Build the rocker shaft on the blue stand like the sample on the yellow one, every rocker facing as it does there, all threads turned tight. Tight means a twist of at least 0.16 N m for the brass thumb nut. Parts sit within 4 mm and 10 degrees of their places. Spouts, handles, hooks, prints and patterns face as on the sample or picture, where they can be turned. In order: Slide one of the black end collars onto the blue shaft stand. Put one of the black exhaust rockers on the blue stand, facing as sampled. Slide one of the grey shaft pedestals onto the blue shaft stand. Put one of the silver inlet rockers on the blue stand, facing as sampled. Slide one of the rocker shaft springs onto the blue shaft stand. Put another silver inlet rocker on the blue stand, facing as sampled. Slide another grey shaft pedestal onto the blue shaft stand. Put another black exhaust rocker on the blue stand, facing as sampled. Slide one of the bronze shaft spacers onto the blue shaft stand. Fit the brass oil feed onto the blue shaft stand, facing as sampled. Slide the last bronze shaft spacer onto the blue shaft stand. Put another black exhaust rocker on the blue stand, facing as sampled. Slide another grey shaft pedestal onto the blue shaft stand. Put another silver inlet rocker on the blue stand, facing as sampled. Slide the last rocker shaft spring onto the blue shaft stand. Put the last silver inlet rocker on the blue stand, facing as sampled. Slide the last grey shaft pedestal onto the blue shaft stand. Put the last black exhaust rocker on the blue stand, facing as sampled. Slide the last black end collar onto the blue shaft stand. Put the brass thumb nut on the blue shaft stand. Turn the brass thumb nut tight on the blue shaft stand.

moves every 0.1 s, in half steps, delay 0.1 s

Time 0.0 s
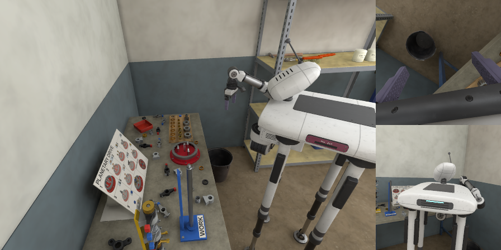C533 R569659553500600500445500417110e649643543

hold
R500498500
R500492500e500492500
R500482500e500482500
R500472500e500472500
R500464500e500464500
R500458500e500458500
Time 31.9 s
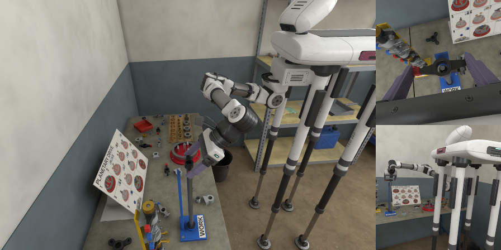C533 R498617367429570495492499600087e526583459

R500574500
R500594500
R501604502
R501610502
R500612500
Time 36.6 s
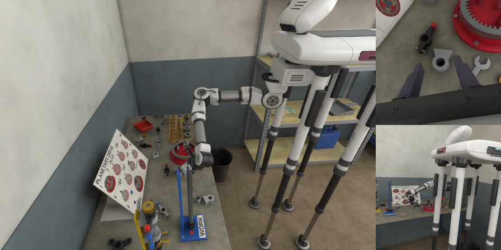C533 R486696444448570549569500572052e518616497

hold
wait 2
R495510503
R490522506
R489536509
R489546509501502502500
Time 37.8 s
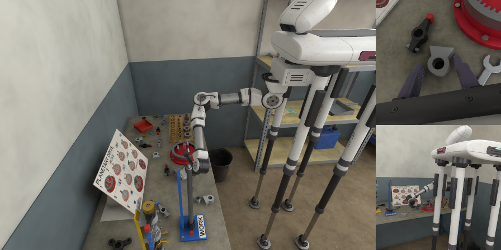C533 R483708446448570550569500572052e518622496

hold
hold
R500500500500500500473
hold
hold
hold
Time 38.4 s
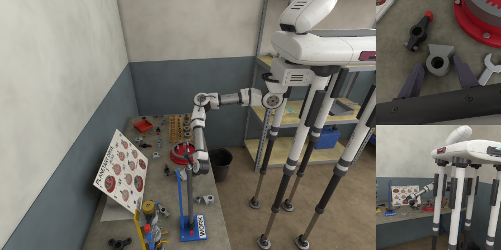C533 R483709446448570550569500572046e518623496

hold
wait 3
R500490500
R502478499
R502460496500498500500
R504444491500494500500
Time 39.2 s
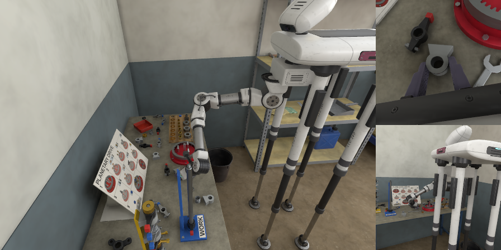C533 R483707446448570549569500572035e518622496

R508424474500486500500
R515412458500480500500
R522406447500474500500
R525406441501470502500
R526406438501466502500e503432489
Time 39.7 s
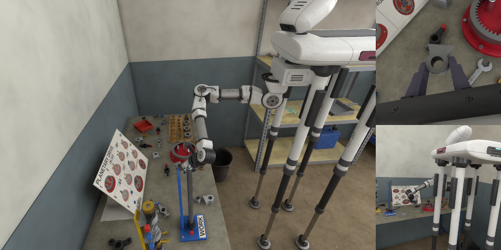C533 R486688438442570541558500581035e518610497

R526406435500466500500e506432482
R527406432500464500500
R527410432500464500500
R527410432500464500500
R529408431500464500500
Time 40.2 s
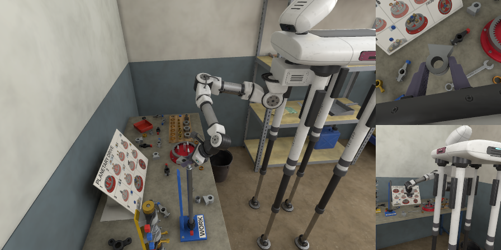C533 R493663421432570521530500595035e519593494

R529408431500464500500
R529408431500464500500
R528408430500464500500
R528408430498464501500e504488491
R529410431498464501500e499500491
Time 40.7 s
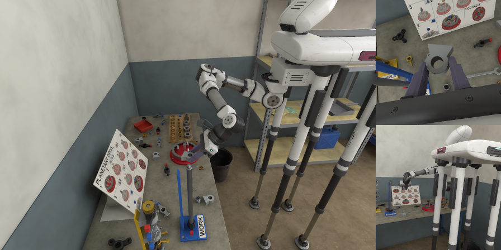C533 R501639403429570499497500600035e523581491

R528410434500464500500
R528412434500466500500e502492480
R527420440498468501500e495512477
R517442455498476501500
R510462470500484500500
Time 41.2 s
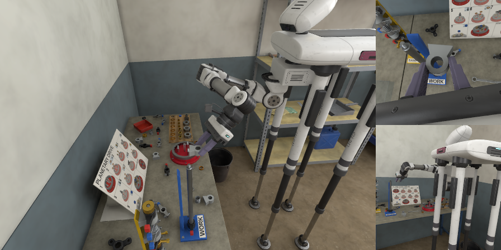C533 R509616386433570477467500594035e523581487

R506480487
R502492496
hold
hold
R492502491
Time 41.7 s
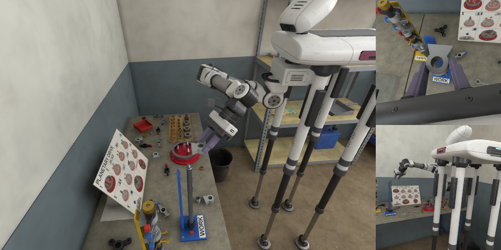C533 R510611382435570472460500592035e523580485

R483502475501500502500
R466502455
R456504442
R461512447498500501500
R472520461
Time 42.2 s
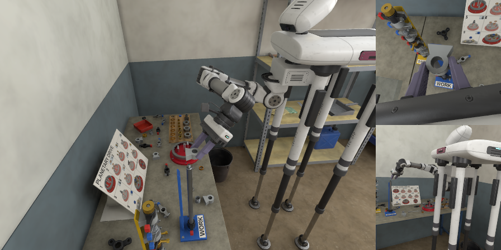C533 R504612374434570473460499592035e523581478

R486524480
R494526494
R500528500
R500534500
R500550500
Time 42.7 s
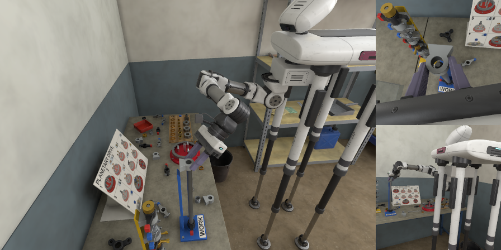C533 R500619368434570472460499592035e522585474

R500566500
R500582500
R500594500
R500604500
R500608500
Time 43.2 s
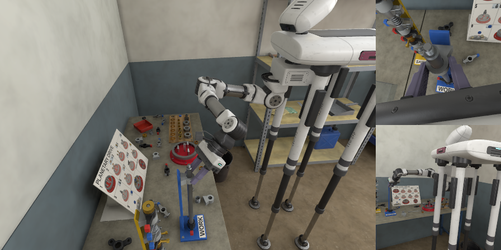C533 R500636368434570472460499592035e520593474

R500608500
R500606500
R500608500
R498606501
R498604501
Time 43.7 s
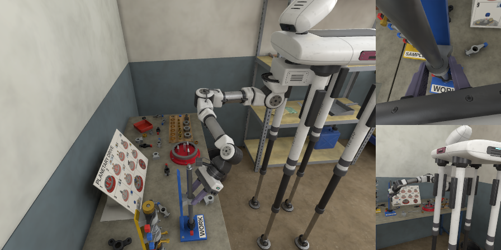C533 R500668368434570472460499592035e518611472

R500598500e503548489
R500586500
R500572500
R500558500
R500546500
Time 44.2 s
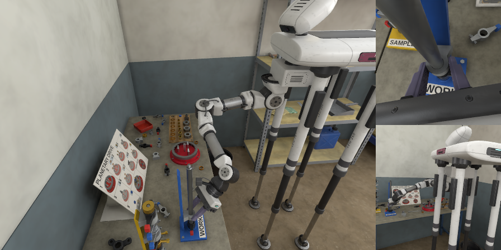C533 R500689368434570472460499592035e519621470

R500532500
R500520500500500500516
hold
hold
R500500500
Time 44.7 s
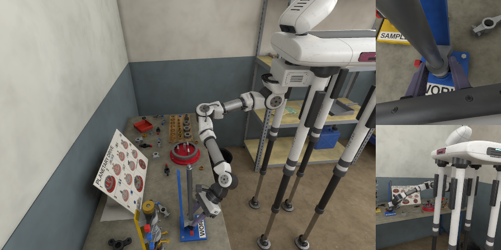C533 R500697368434570472460499592043e520626469

hold
hold
R508496505
R519492508
R534486514
R548480525500502500500
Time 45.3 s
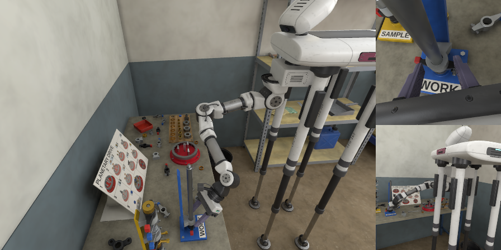C533 R502696369434570472460499592051e520625469

R551474549500510500500
R544470574500518500495
R518472592500528500500e492486545
R489478602500536500500
R470484605501540502500
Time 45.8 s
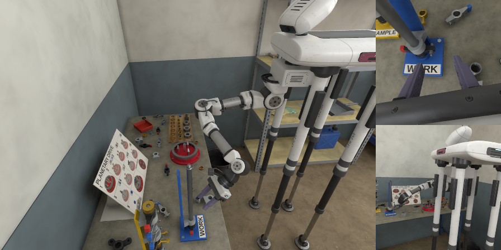C533 R511689386430569481474500597051e518623477

R460486601501542502500e495468543
R454488598500542500500e497462542
R450488595501542502500e498458539
R447492595503540501500e499462538
R446492593501540502500e501472541
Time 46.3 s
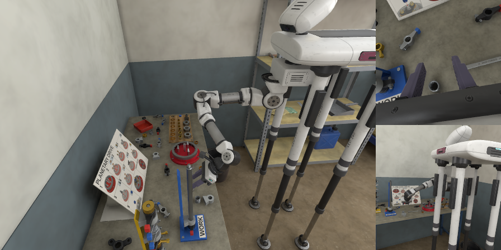C533 R500685412428569507510500599046e517617489

R446490593500540500500e504488549
R446492593500540500500
R446494593501540502500e506464536
R446496593501540502500e506464529
R446496593501540502500
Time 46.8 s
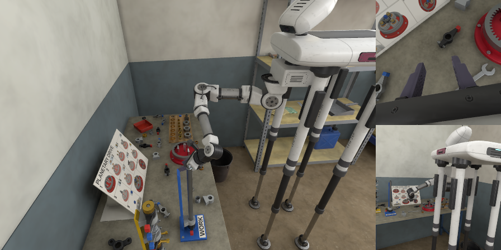C533 R486683437434568533545500589046e518610501

R450502595503540501500
R449506598503540501500
R448506597502540503500
R448508597502540503500
R449512598504538502500
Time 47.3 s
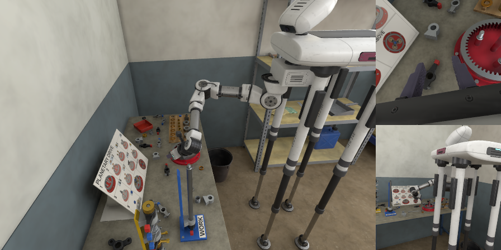C533 R471684464451566557576500565046e521610512

R450516600504538502500
R452518599504538502500
R450522600505538501500
R450526600507538503500
R452528599507538503500
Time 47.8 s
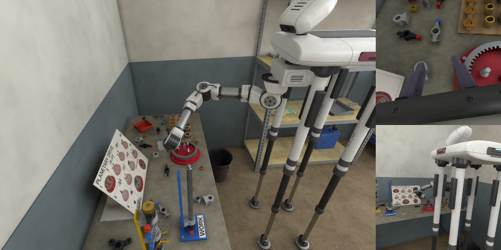C533 R458690491474562573594500534046e522616515

R454528598505538501500
R455528592505534501500
R459528583505530501500
R468522564504524502500
R480514540503516501500
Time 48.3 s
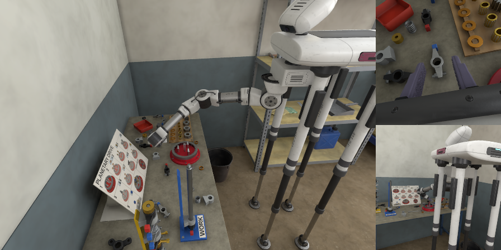C533 R448696512495559581600499506046e521624510

R490506518
hold
hold
hold
hold
R500508504501500502500
